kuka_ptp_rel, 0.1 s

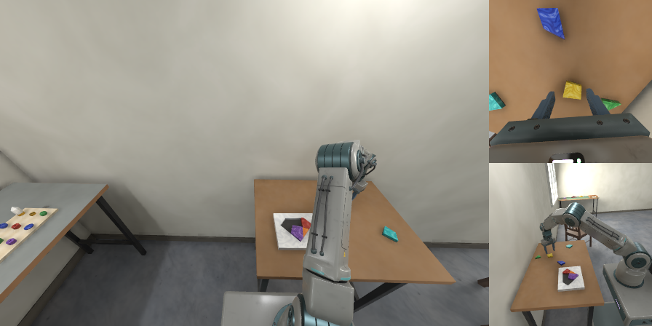R joints 13 52 -35 77 31 61 4, 572 -340 886, -1 0 -100, 84 54 -1, 61. Torso joints 495. Base. Camera 10 152 1519, 79 2 -61, 2 -100 0

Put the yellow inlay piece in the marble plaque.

PTP_REL {A1 0.64, A2 1.19, A3 -0.03, A4 -1.68, A5 0.34, A6 0.36, A7 1.19}
